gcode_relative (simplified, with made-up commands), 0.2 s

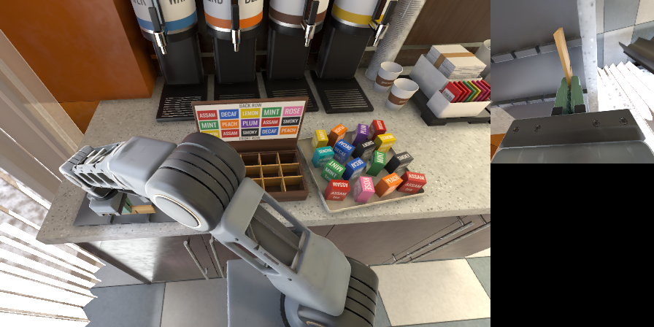R 328 474 56, 0 0 -100, -100 3 0, 3. Base. Head -4 53. Camera 14 161 645, 60 -4 -80, -7 -100 0

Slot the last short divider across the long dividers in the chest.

G91 G1 X1.1 Y-4.5 Z26.3 A0.0 B0.0 C-0.5 S0.0
